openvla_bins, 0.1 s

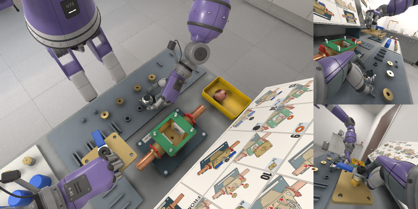R -100 145 449, 31 11 94, 81 -56 -20, 0, tips 16 45 121, 24 52 124, 5 41 119, -11 43 56. L -23 -20 666, -70 31 64, 4 -88 47, 37, tips 15 -11 124, 15 -83 125, 6 -43 74, -10 -40 66. Base. Camera 605, -2 -48 -88

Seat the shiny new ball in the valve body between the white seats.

128 128 128 128 128 128 0 128 128 128 128 128 128 128 128 128 128 128 128 126 128 129 128 128 128 97 128 128 128 128 128 128 128 128 128 128 128 128 128 128 128
